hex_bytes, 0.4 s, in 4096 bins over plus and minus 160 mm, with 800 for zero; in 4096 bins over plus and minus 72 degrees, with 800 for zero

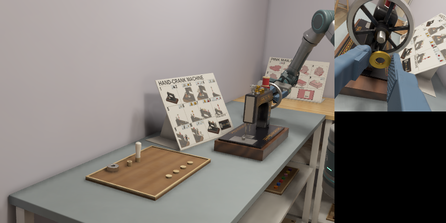R 491 349 1893, -61 27 -75, -79 -15 59, 32. Base. Camera 521, 1 23 97, 100 -5 0

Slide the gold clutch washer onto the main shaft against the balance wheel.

7F27F281C800800800B24800800800
